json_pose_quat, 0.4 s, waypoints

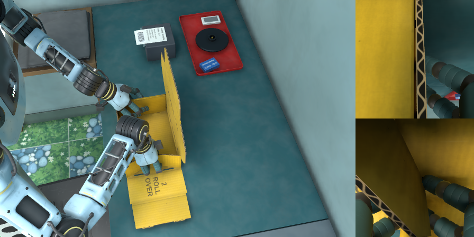R 397 -100 17, 19 0 -98, 5 100 1, 0, tips 18 -1 123, 19 14 127, -19 7 126, -19 -8 126. L 403 108 37, 64 -4 -77, 7 100 1, 12, tips 19 12 130, 19 -16 130, -19 -15 130, -19 10 130. Base. Camera 346 -615 1022, 14 54 -83, 97 -26 -1
{"right": {"position": [0.397, -0.100, 0.017], "rotation": [0.093, 0.028, 0.995, 0.004], "gripper": 0.000, "thumb": [0.018, -0.001, 0.123], "index": [0.019, 0.014, 0.127], "middle": [-0.019, 0.007, 0.126], "ring": [-0.019, -0.008, 0.126]}, "left": {"position": [0.403, 0.108, 0.037], "rotation": [0.341, 0.034, 0.939, -0.007], "gripper": 0.012, "thumb": [0.019, 0.012, 0.130], "index": [0.019, -0.016, 0.130], "middle": [-0.019, -0.015, 0.130], "ring": [-0.019, 0.010, 0.130]}, "base": [0.000, 0.000, 0.000]}

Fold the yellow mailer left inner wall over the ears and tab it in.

{"right": {"position": [0.395, -0.102, 0.005], "rotation": [0.098, 0.027, 0.995, -0.004], "thumb": [0.019, 0.005, 0.121], "index": [0.019, 0.007, 0.127], "middle": [-0.019, -0.002, 0.121], "ring": [-0.019, 0.004, 0.119]}, "left": {"position": [0.403, 0.107, 0.027], "rotation": [0.348, 0.033, 0.937, -0.002], "gripper": 0.000, "thumb": [0.019, -0.004, 0.122], "index": [0.019, 0.008, 0.117], "middle": [-0.019, 0.009, 0.117], "ring": [-0.019, -0.017, 0.114]}}
